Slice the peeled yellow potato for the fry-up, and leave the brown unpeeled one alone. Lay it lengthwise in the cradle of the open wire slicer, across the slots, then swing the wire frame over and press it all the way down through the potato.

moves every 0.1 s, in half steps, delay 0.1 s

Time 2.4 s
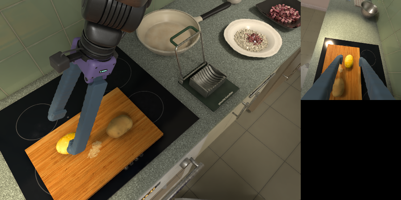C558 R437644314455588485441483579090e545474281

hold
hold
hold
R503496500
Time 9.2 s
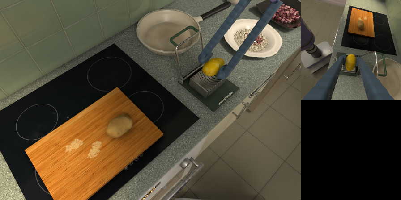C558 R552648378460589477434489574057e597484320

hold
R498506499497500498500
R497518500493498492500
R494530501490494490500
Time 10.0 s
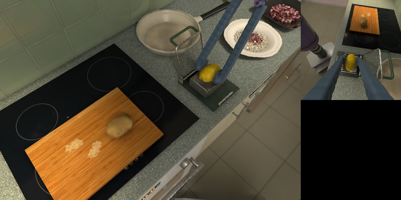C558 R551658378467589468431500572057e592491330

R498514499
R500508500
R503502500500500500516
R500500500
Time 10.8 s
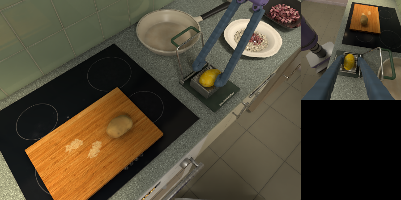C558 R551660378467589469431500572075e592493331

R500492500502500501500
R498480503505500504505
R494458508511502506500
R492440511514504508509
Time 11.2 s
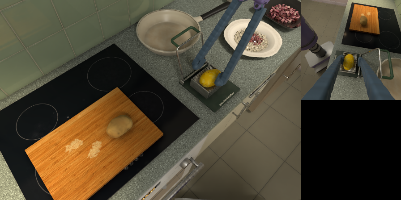C558 R550658379466589471431497572080e592491330

R491422516518504509500
R487412520522504511505
R478410529522504511500
R467422540517502511500
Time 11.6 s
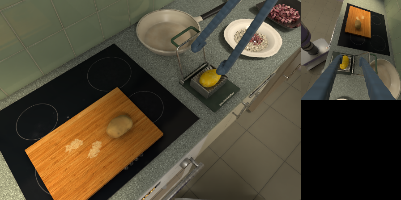C558 R547640383458590486434481573092e595480315

R450454555508500506500
R440482565
R444498560
R455500549
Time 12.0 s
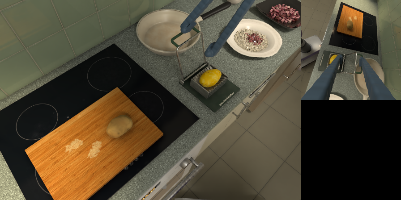C558 R536632395456589491435475572092e592478312

R470500533
R481500521
R491498508
R500496500503502502500
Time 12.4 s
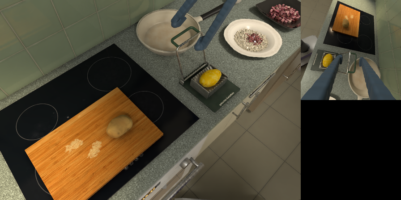C558 R530633402456589490435475572092e588483319

hold
hold
R499508502
R498518503
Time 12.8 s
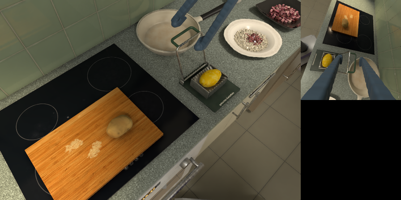C558 R530633402455589492436474572092e589482318

R498534503
R499542504
R502540501
R506526492
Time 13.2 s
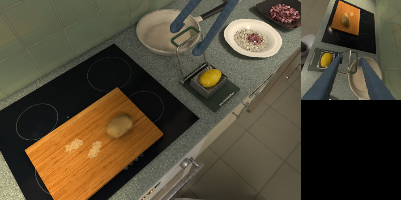C558 R529641402455589492435474572092e588485322

R516502482
R523480473
R531470463
R534468458498500499497
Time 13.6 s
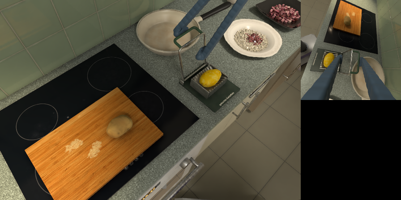C558 R533641398455589492436473572092e590484320

R542472451498500499500
R547478448498500499477
R548488443
R547500445498498499488
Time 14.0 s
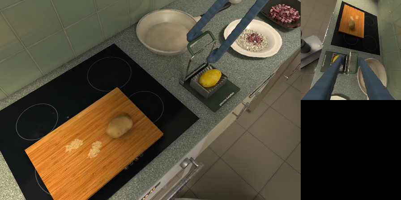C558 R543635387454589493436473572067e594477310

R542512451
R537518458
R529512465495500496500
R525498471494500495482
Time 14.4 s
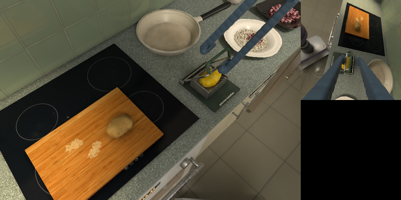C558 R552639377454589493436473572062e599473303

R519474479494498495500
R511458488494498495484
R505460494
R502472497497500498500
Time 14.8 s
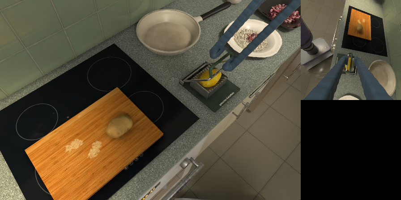C558 R556633373457590490435477573030e600471299

R501486498497500498500
hold
hold
R500498500500500500470
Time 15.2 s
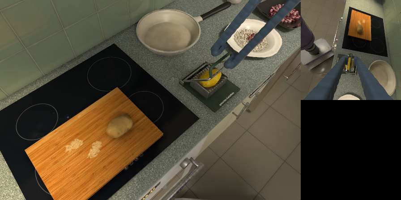C558 R556630373458590488435479573030e599470298

hold
hold
hold
hold
hold
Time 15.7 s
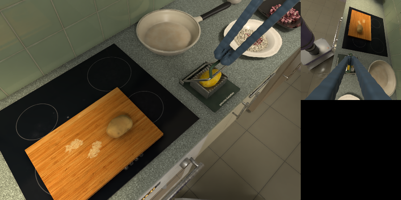C558 R556630373458590488435479573000e599470298

R502508501
R503518500
R509524492
R515528481
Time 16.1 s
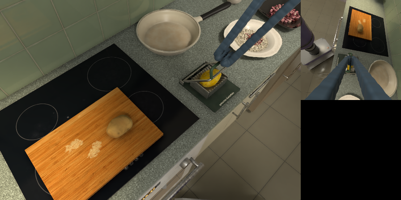C558 R557633373458590488435479573000e599471299

R518532476498498499500
R518536476
R517538478
R516538479498500499500
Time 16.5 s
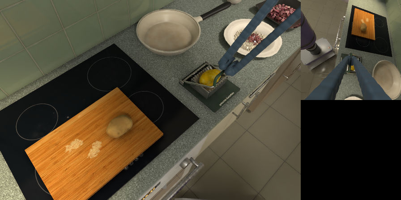C558 R561638368458590488435479573000e601471299

R515540481497500498500
R513542482
R512544484
R511544486
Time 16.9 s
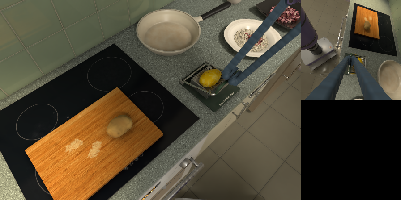C558 R565646363459590488435480573000e603472301

R510546487496498499500
R508546489
R506544492498500499500
R505536494
